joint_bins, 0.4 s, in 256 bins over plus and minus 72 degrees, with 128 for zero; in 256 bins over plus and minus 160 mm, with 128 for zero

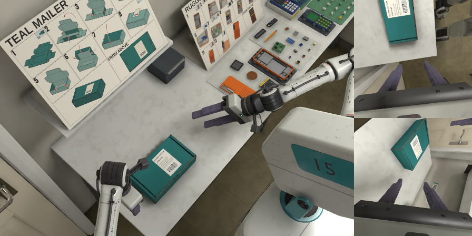R joints 103 70 -118 135 39 -30 -37, 472 -134 962, 62 53 -57, 43 37 82, 70. L joints 91 52 -78 105 94 -102 -36, 445 251 983, 0 0 -100, -100 -1 0, 70. Torso joints 346. Base. Camera 124 371 2100, 32 -35 -88, -74 -68 0

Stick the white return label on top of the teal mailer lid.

done
